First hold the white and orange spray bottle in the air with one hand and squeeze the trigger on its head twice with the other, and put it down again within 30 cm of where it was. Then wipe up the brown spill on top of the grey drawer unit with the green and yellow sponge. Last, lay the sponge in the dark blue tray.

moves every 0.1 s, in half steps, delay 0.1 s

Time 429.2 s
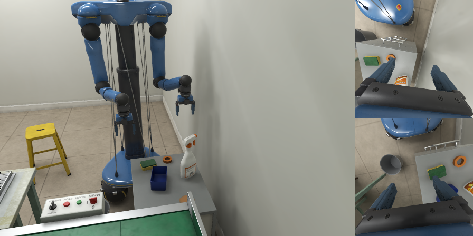C526 R420705609500600500598500520094e374652675 L513691653500600500598500520094e467655715

hold
R509490497502504498500 L497490491496502499500
R521476493507508493500 L495478481490504500500
R536460490512514490500 L493462467482506499500
R551448486516520486500 L489448452476508498500
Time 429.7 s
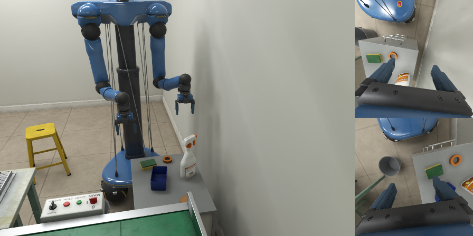C526 R424700608505600505599495514094e377651671 L512686649500600493598501518094e468655715

R559440483519524483500 L487438443472510500500
R560436481519526483500 L487434441470510499500
R560434481519524483500 L487434441468510499500
R562434482519524483500 L485432441468510499500
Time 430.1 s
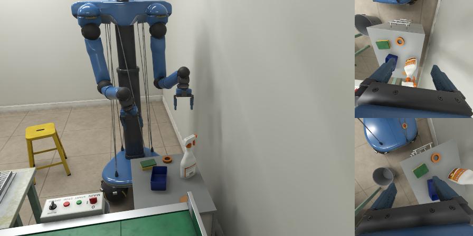C526 R438686604519597517598482494094e383646660 L509672636500596470600503510094e469655712

R562432482519524481500 L485432441469510501500
R562432482519526481500 L485432439467510501500
R562432482519526483500 L485430441468510499500
R560430479519524483500 L485428445470512499500
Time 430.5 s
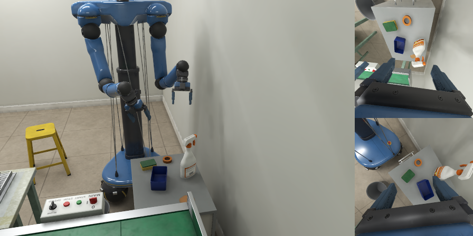C526 R451672600536590525592471472094e389639651 L505657623497586449600504501094e472654707

R558428479521524481500 L484426451469512501500
R556424479523524481500 L485422453467512501500
R556420479523522483500 L484420459469512503500
R554418476523522483500 L484418463471514503500
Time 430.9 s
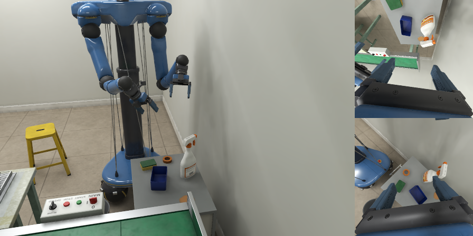C526 R464655595552579532581467451094e393632642 L502640613491572431599504491094e476653702

R552416476523522483500 L483414469471514505500
R549412475525520484500 L482412475471514505500
R546408477525520484500 L483410481471516505500
R544406477525520486500 L482406485470516507500
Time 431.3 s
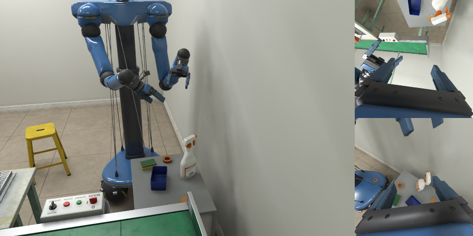C526 R475636590566566536567469433094e397622634 L498621607480555419598504479094e481652695

R545404475527518486500 L481404491472516508500
R543402474527518484500 L481404495474518508500
R541400474527518484500 L482402497474518510500
R541400472527518484500 L482402499472518510500
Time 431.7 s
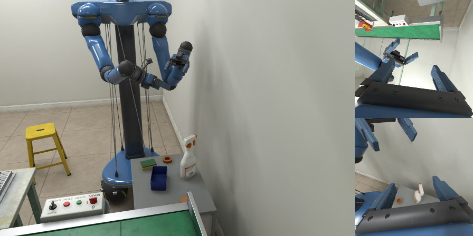C526 R484614584578550538554478419094e401612627 L494600605466536413594505465094e489648688

R541400472527518484500 L482402501472518508500
R539402474527518484500 L482400501474518510500
R539404474527518486500 L484404501474518510500
R539406474527518486500 L484410501476516508500
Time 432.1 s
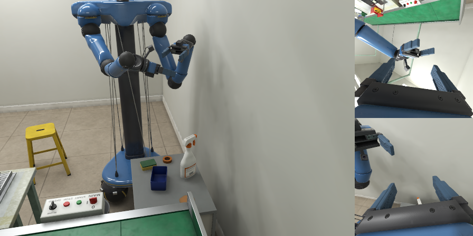C526 R493593578587534536541490409094e404600622 L490578605452516413588503452094e497642680

R532420477522514487500 L486424502481514507500
R523442483516510490500 L489444502485510506500
R514466490509506493500 L494468501489506502500
R505486497 L496488501
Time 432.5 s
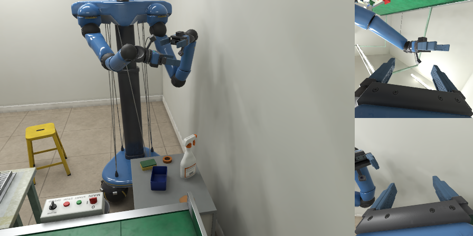C526 R499579574592523532533500406094e406593620 L488566606445504416584500445094e502638676

R500496500500502500500
hold
hold
R500502500 L500502500
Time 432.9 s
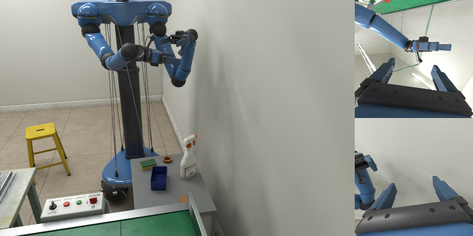C526 R499579574592523531532500405094e406593620 L488565606445504416584500445094e502638676

R500508500e500508500 L500508500e500508500
R500518502e500518500 L500516500e502518500
R500526502e500526500 L500524500e502526498
R500532500e500532500 L500532500e502532498
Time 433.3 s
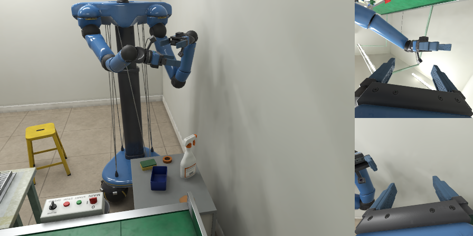C526 R499583574592523531532500405094e406597620 L488569606445504416584500445094e501642676

R500538500e500538500 L500540500e500540500
R500544500e500542500 L500546500e497544504
R500548500e500544502 L500548502e495546507
R500548500e500544502 L500546502e495544505
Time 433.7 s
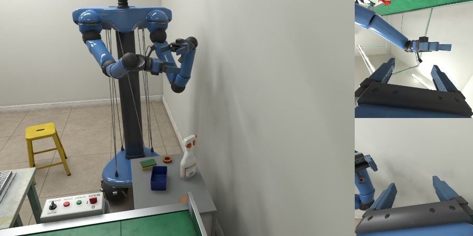C526 R499593574592523531532500405094e406606620 L488579606445504416584500445094e501651677

R498542502e500542500 L500540500e500542502
R498538502e500540500 L500538500e500540500
R500536500e500536500 L500536500e502538498
R500538500e500538500 L500538502e500540500
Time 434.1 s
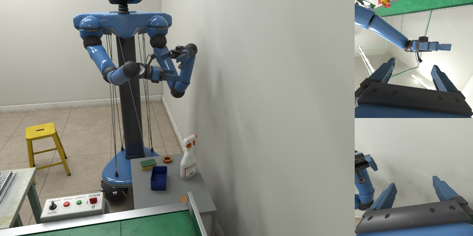C526 R499602574592523531532500405094e406615620 L488588606445504416584500445094e500660677

R500538500e500538500 L500538502e500540500
R500536502e500538500 L500536500e502538498
R500538502e500538500 L500538500e500540500
R500540500e500538500 L500540500e500540502
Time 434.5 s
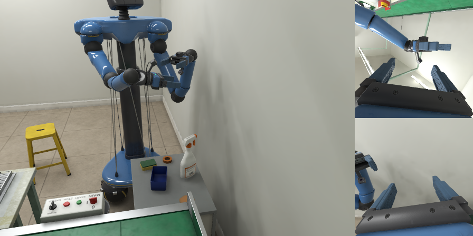C526 R499610574592523531532500405094e406624620 L488597606445504416584500445094e500669677

R500538500e500538500 L500538500e500540500
R500536500e500538500 L500536500e500538498
R500536502e500538500 L498536502e500538498
R500536502e500538500 L498536502e500538498
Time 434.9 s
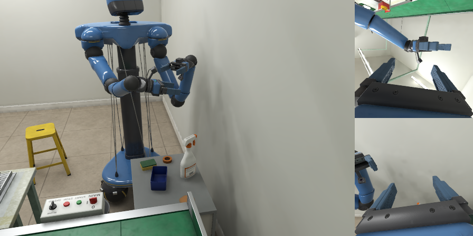C526 R499619574592523531532500405094e406632620 L488605606445504416584500445094e500677677

R500536500e500538500 L500536500e500538498
R500540500e500538500 L500540500e500540500
R500540500e500540500 L500540500e500540500
R500540500e500540500 L500540502e500540500
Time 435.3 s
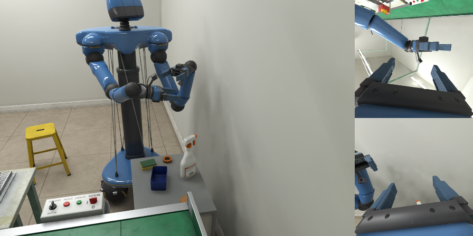C526 R499628574592523531532500405094e406641620 L488614606445504416584500445094e500686677

R498538500e500540500 L500538502e500540500
R498538502e500540500 L500538500e500540500
R500538502e500540500 L500538500e500540500
R500538500e500538500 L500536500e500538498
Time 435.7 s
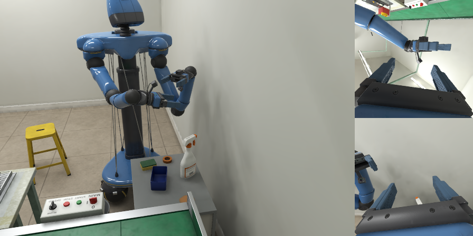C526 R499636574592523531532500405094e406650620 L488623606445504416584500445094e500695677

R500538500e500536500 L500538500e500538500
R500536500e500536500 L500538500e500538500
R500536502e500538500 L500536502e500538500
R500536502e500538500 L500536502e500538500
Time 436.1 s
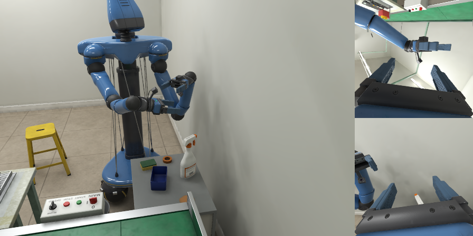C526 R499645574592523531532500405094e406658620 L488631606445504416584500445094e501703677

R500536500e500536500 L500536500e500538498
R500530500e500534498 L500530500e505534495
R500522500e500528498 L498522500e508528491
R500514500e500518498 L498514502e505518495
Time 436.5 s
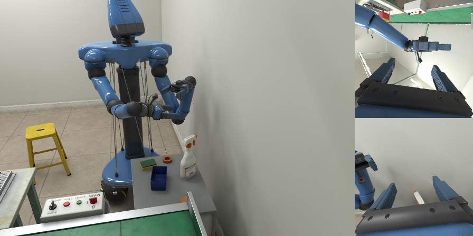C526 R499651574592523531532500405094e406665620 L488638606445504416584500445094e501710676

L500506502
hold
hold
hold
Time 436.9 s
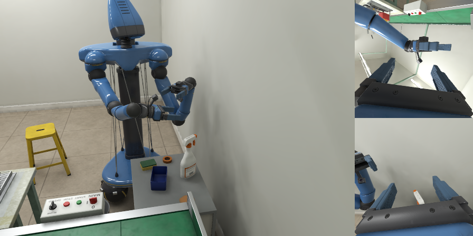C526 R499652574592523531532500405094e406666620 L488638606445504416584500445094e502711676

hold
R500502502 L500502500
R500506502e500508500 L500506500e500508500
R500516500e500516500 L500514500e500516500
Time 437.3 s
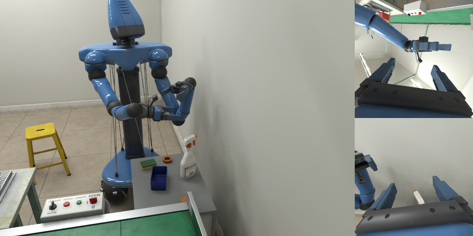C526 R499653574592523531532500405094e406667620 L488639606445504416584500445094e502712676

R500524500e500524500 L500524500e500526498
R500530500e500532500 L500532500e500532500
R500538500e500538500 L500538500e500538502
R500544500e500542500 L498544502e495544503
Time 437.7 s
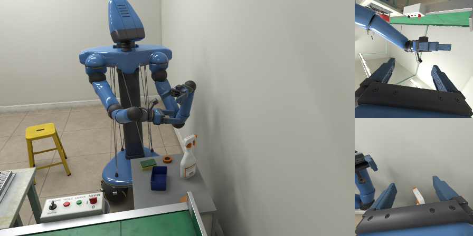C526 R499660574592523531532500405094e406674620 L488646606445504416584500445094e501719676

R498552500e498546502 L498552502e493548507
R498546500e500544500 L500546500e495546503
R500542500e500542500 L500540500e500542500
R500540502e500540500 L500540500e500540500
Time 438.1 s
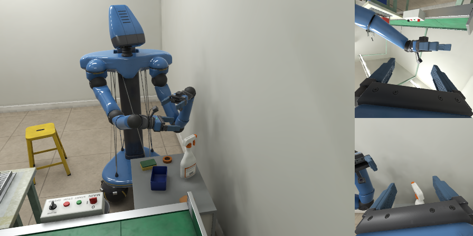C526 R499670574592523531532500405094e406683620 L488656606445504416584500445094e501729677

R500538502e500538500 L500538500e500538500
R500534500e500536500 L500534500e502536498
R500538500e500538500 L500538502e500538500
R500538500e500538500 L500538500e500540500
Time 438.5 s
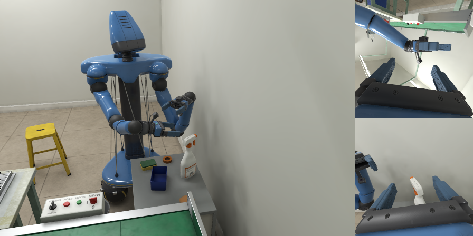C526 R499679574592523531532500405094e406692620 L488665606445504416584500445094e500737677

R500538500e500538500 L500536500e500538498
R500540502e500540500 L500540500e500540500
R500540502e500540500 L500540502e500542502
R500538500e500538500 L500538500e500540500
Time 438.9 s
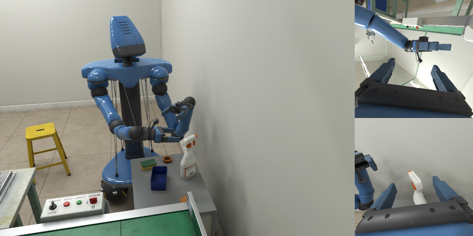C526 R499687574592523531532500405094e406701620 L488674606445504416584500445094e500746677

R500536500e500536500 L500536500e500538498
R500536500e500538500 L500536500e500538498
R500536500e500538500 L500536502e500538498
R500540500e500540500 L500540502e500540502
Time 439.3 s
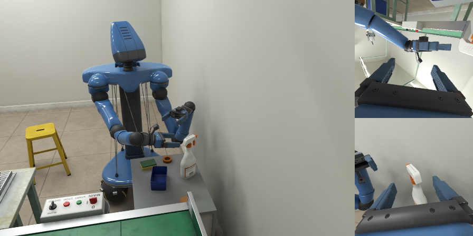C526 R499696574592523531532500405094e406709620 L488682606445504416584500445094e501754677

R500538502e500540500 L500540500e500540500
R500540502e500540500 L500540500e500540500
R500538500e500538500 L498536500e500538498
R500538500e500538500 L498536500e500538498
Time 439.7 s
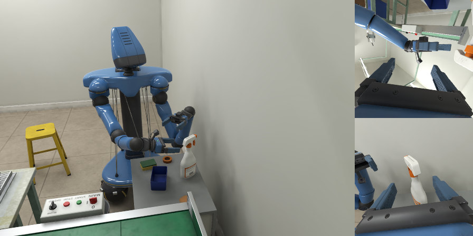C526 R499705574592523531532500405094e406718620 L488691606445504416584500445094e501763677

R498536500e500538500 L500538500e500540500
R498540500e500540500 L500540500e500540502
R500538500e500538500 L500538500e500540500
R500538500e500538500 L500538500e500540500
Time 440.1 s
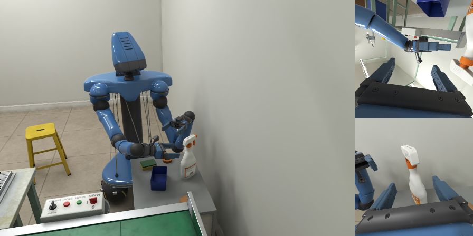C526 R499713574592523531532500405094e406726620 L488700606445504416584500445094e500772677

R500538502e500538500 L500538502e500540500
R500538502e500538500 L500538502e500540500
R500536500e500538500 L500536500e502538498
R500532500e500534498 L500532500e505536495
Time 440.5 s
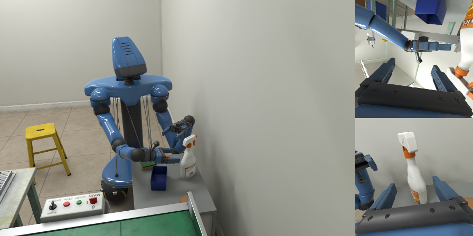C526 R499722574592523531532500405094e406735620 L488708606445504416584500445094e501780677

R500524500e500530498 L500524500e508528491
R500514500e500518498 L500514500e505518495
L500506500e500508498
R500500502
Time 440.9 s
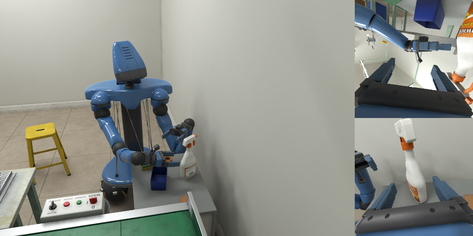C526 R499725574592523531532500405094e406739620 L488712606445504416584500445094e502784676

hold
hold
hold
R517508505
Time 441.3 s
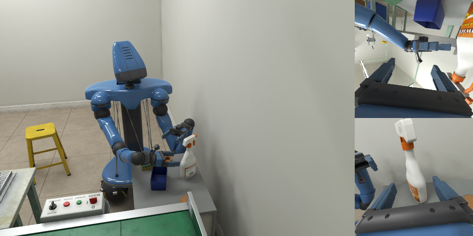C526 R499725574592523531532500405094e406739620 L488712606445504416584500445094e502784676

R539516510
R556522517
R562524520 L500500502
R554520519
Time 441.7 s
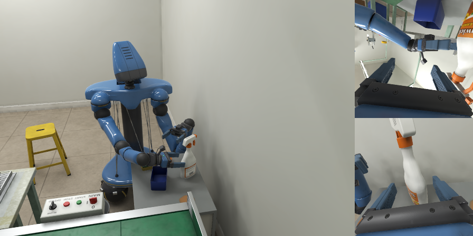C526 R510730577592523532532500405094e411736622 L488712606445504416584500445094e502784676

R544512515
R538508514
R536506514
R532506513
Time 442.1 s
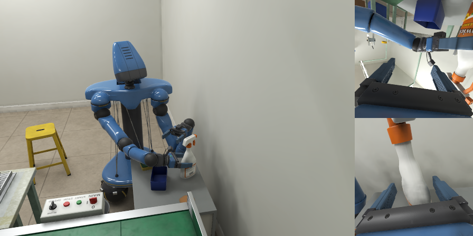C526 R519732580592522532532500405094e416731624 L488712606445504416584500445094e502784676

R528504513
R517502509
hold
hold
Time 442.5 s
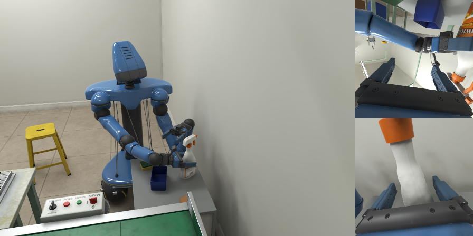C526 R523733582592523531532500405094e418729625 L488712606445504416584500445094e502784676

R500498500500500500460
R500498500500500500460
R500500500500500500460
hold
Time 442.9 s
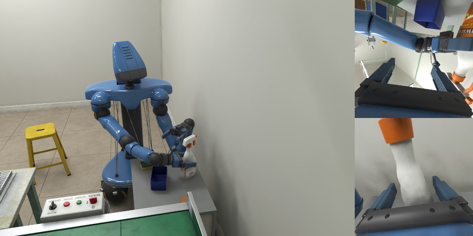C526 R523733582592523531532500405087e418729625 L488712606445504416584500445094e502784676

R500498500500500500460
R500498500500500500460
R500500500500500500490
R500500502500500500490
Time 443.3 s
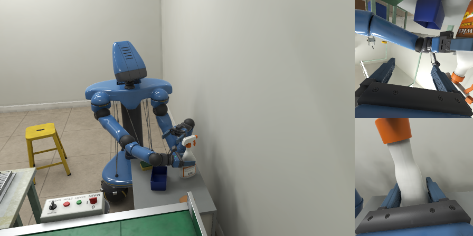C526 R523733582592522531532500405062e418728625 L488712606445504416584500445094e502784676

R500500502498500500490
hold
hold
R500500500
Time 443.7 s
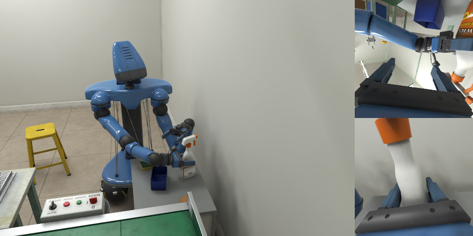C526 R523733582592522531532500405062e418729625 L488712606445504416584500445094e502784676

hold
hold
R500496500 L500496500
R500488500e500486500 L500488500e500490500
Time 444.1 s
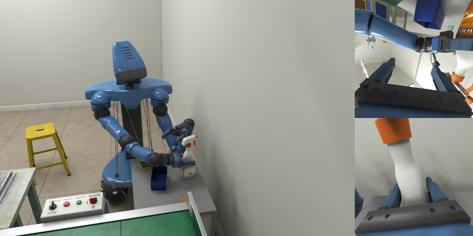C526 R523733582592522531532500405062e418729625 L488712606445504416584500445094e502784676

R500476500e500472500 L500478500e498478502
R500458502e500460500 L498466502e498468502
R498446502e500456498 L498456502e500460500
R498438502e500452498 L500446502e505452495
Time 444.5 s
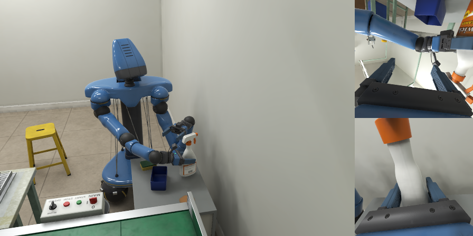C526 R523726582592523531532500405062e418722625 L488705606445504416584500445094e502777675

R498438500e500450498 L500446502e505450495
R498444502e500450498 L498450502e503454496
R498452502e500454500 L498456502e500458500
R498454502e500456500 L500458502e500460502
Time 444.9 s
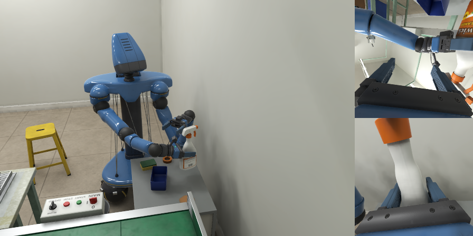C526 R523715582592523532532500405062e418711625 L488694606445504416584500445094e503767675

R500452502e500456500 L500458502e500460502
R500452502e500454500 L498456502e500458500
R498452502500500500500e500454500 L498456502e500458500
R498454500e500456500 L500456502e500460502
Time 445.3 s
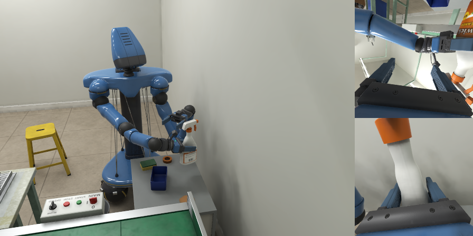C526 R523705582592523532532500405062e418702625 L488684606445504416584500445094e503757675

R498452500e500456500 L500456502e500458500
R498454502e500458500 L498458502e498460502
R498452502e500456500 L498456502e500458500
R498454502e500456500 L500456502e500458500
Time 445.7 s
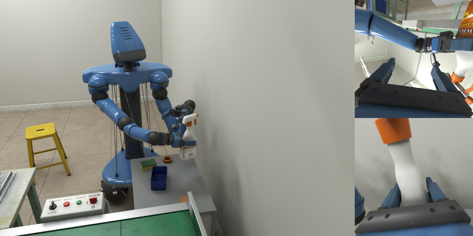C526 R523696582592523532532500405062e418693625 L488675606445504416584500445094e503748675

R500452502e500456500 L500456502e500458502
R500458502e500458500 L498460502e495462503
R498466502e500462500 L498468502e492468509
R498476502e500474500 L500480502e495478507
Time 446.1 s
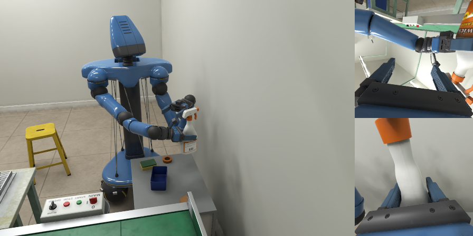C526 R523688582592523532532500405062e418684625 L488667606445504416584500445094e502739676

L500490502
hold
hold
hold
